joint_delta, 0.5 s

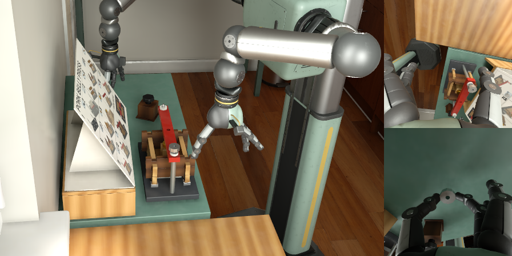R joints 98 64 -122 93 -64 2 -115, 495 -445 58, 1 0 -100, -58 -81 -1, 27, tips 0 -24 145, 23 80 144, 0 21 146, -23 83 143. L joints 129 57 -124 128 -78 16 -33, 420 291 241, 0 0 -100, 99 -15 0, 126, tips 0 74 145, 23 -102 129, 0 -71 147, -23 -101 130. Torso joints 766. Base. Camera 1033 1304 1078, -38 -74 -55, -91 42 6

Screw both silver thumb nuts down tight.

R572508529728415468505484t500514495i500497501m500479492r500495502 L462435526468523501949467t500484500i500500500m500521500r500499499 B500500500
